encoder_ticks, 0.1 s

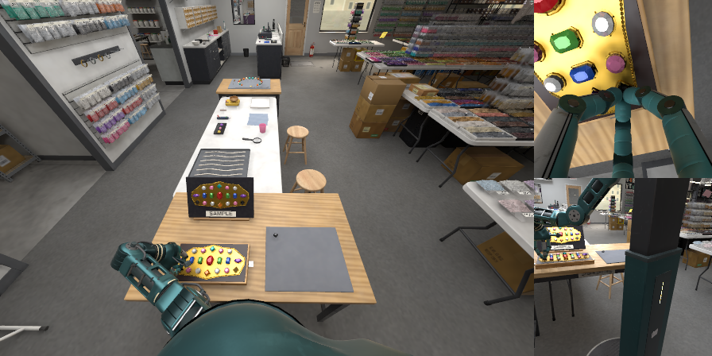R joints -39 31 65 -39 -106 -80, 471 232 57, 0 0 -100, -37 93 0, 2, tips 0 -10 153, 8 5 153, -8 4 153. Torso joints 791. Base. Head -19 45. Camera 107 -27 833, 67 -24 -71, -33 -94 0
1603,2404,2783,1599,845,1137,2,0,-10,153,8,5,153,-8,4,153,791,0,0,2048,1827,2560

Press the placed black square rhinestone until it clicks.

1604,2409,2749,1604,867,1154,0,0,-7,153,4,2,153,-4,2,153,791,0,0,2048,1827,2560
